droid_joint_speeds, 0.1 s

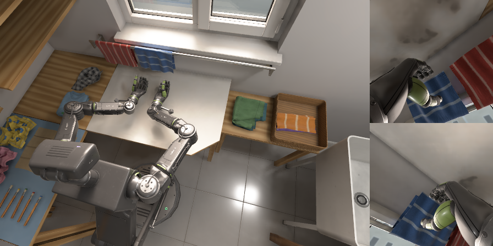R joints 77 19 -104 84 -12 -67 -72, 678 -67 922, 86 1 51, 51 0 -86, 60, tips 15 9 124, 21 84 125, 4 85 125, -12 84 122, -28 87 109. L joints 77 27 -104 89 -14 -65 -71, 676 119 920, 87 0 50, -50 0 87, 61, tips 15 -9 125, 21 -84 126, 4 -85 125, -12 -85 122, -28 -87 109. Torso joints 332. Base. Camera 56 -425 1887, 36 16 -92, 26 -96 -7

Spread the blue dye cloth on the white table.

[-0.03, -0.06, 0.00, -0.22, -0.03, 0.15, 0.05, 0.38, 0.000, 0.000, 0.000, 0.000, 0.000, 0.000, 0.000, 0.000, 0.000, 0.000, 0.000, 0.000, 0.000, 0.000, 0.000, -0.01, -0.08, 0.02, -0.21, 0.00, 0.13, 0.02, 0.37, 0.000, 0.000, 0.000, 0.000, 0.000, 0.000, 0.000, 0.000, 0.000, 0.000, 0.000, 0.000, 0.000, 0.000, 0.000, 0.000, 0.000, 0.000, 0.00]
